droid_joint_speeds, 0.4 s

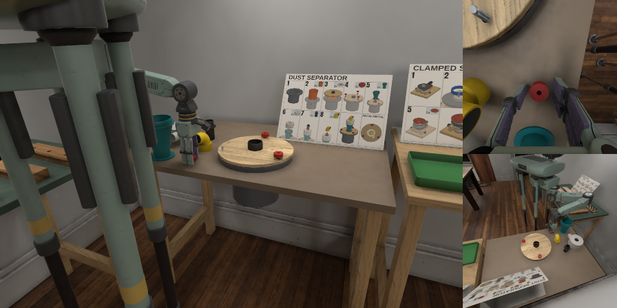R joints -20 102 95 138 85 78 4, 443 -242 21, 0 0 -100, -87 50 0, 48. Torso joints 609. Base. Camera -527 -283 437, 91 -10 -40, -13 -99 -5

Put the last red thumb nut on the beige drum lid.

[0.00, 0.00, 0.00, 0.00, 0.00, 0.00, 0.00, 0.97, 0.000, 0.000, 0.000, 0.000]
